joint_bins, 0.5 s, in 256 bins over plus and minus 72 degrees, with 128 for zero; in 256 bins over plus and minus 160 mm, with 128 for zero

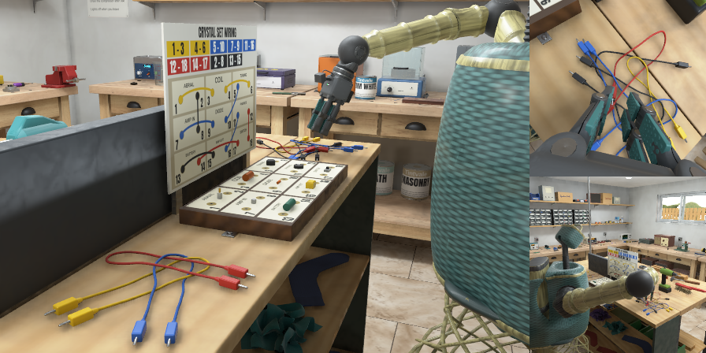R joints 126 41 64 121 -69 -53 5, 634 -19 957, 16 37 -92, 92 -39 0, 24. Torso joints 489. Base. Camera -414 1007 1219, 75 -60 -27, -62 -79 2

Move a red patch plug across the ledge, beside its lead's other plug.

140 128 115 145 93 137 203 56 128 128 128 128
